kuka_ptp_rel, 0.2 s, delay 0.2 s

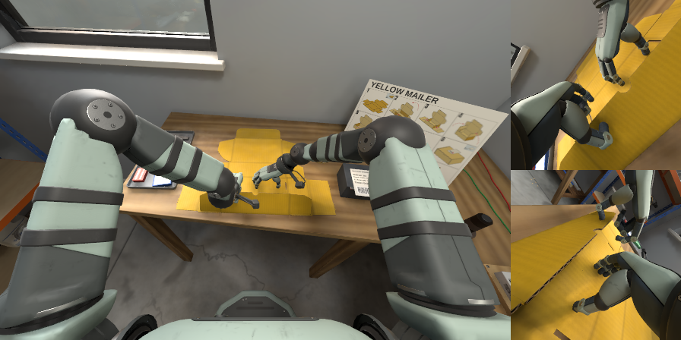R joints 110 3 10 78 -30 -26 -73, 530 -46 14, 3 1 -100, 3 100 1, 67, tips 12 -2 104, 17 79 105, 2 77 105, -10 80 102. L joints 120 4 39 117 42 34 9, 487 58 47, 11 -2 -99, -99 9 -11, 29, tips 12 -11 90, 13 -68 91, 5 -37 63, -9 -34 56. Torso joints 746. Base. Head 0 52. Camera 126 0 623, 62 0 -78, 0 -100 0

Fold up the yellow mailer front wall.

R: PTP_REL {A1 -0.16, A2 0.02, A3 0.05, A4 -0.29, A5 0.00, A6 -0.18, A7 0.06}
R: GRIP(65.8)
L: PTP_REL {A1 -0.16, A2 0.01, A3 -0.09, A4 -0.36, A5 -0.23, A6 -0.14, A7 -0.31}
L: GRIP(27.5)
